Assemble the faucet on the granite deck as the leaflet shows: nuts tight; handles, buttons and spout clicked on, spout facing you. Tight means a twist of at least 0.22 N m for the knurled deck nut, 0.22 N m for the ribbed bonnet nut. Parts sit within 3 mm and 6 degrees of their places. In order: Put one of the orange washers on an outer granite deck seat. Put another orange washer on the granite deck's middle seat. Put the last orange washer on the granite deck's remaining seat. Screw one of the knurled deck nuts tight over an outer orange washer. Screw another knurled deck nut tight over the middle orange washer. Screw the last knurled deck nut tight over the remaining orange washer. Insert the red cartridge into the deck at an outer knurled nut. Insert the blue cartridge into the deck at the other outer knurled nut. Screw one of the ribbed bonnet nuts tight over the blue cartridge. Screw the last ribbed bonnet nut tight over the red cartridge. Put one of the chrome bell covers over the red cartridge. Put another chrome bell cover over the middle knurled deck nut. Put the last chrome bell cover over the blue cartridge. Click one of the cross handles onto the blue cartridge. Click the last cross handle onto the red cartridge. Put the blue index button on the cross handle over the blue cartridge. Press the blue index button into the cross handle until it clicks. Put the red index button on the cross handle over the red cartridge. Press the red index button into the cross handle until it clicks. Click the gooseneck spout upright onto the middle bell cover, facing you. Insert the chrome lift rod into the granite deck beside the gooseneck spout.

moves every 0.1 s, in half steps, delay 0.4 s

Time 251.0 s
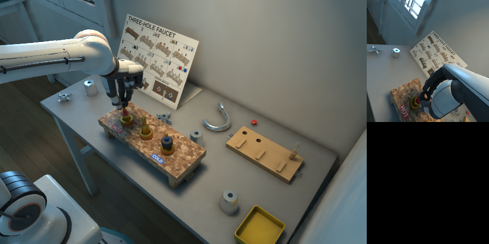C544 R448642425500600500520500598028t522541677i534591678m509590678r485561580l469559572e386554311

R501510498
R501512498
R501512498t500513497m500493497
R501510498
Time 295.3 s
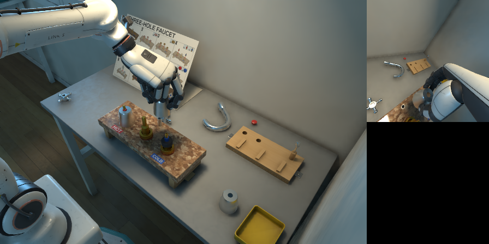C544 R480630411501600501597499475045t522532677i534598678m509598678r485561580l469559572e397551324

R498558499
R500570500
R501562498500498500500
R501542498
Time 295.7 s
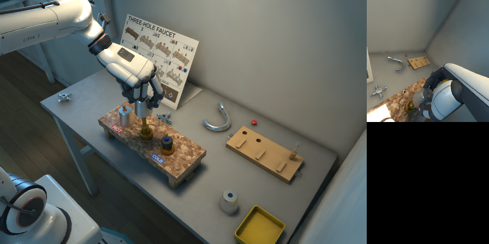C544 R467629409501600500597499477045t522532677i534598678m509598678r485561580l469559572e395552317

R501522498
R500510500
hold
R499500497
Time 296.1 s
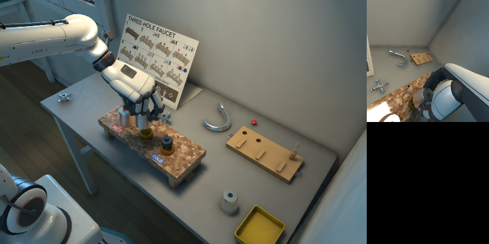C544 R467643409500600499597500477045t522532677i534598678m509598678r485561580l469559572e396552319

hold
hold
hold
R500502500
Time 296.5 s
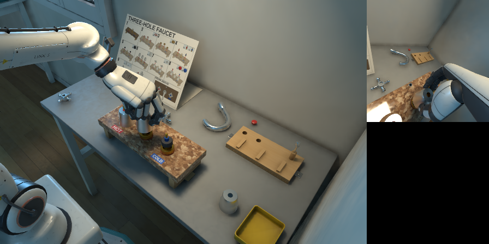C544 R467646409500600500597500477045t522532677i534598678m509598678r485561580l469559572e396552320

R502506501
R501510498
R501510498
R501510498
R500510500
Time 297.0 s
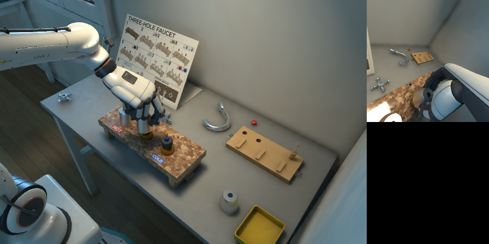C544 R467646409500600500597500477045t522532677i534598678m509598678r485561580l469559572e396552320

R500508500
R501508498
R501510498
R499510497
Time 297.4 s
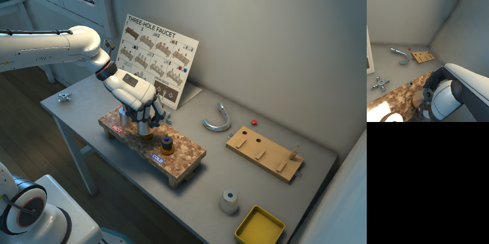C544 R467649409500600500597500477045t522532677i534598678m509598678r485561580l469559572e396552321

R498510499
R500510500
R501510498
R501510498
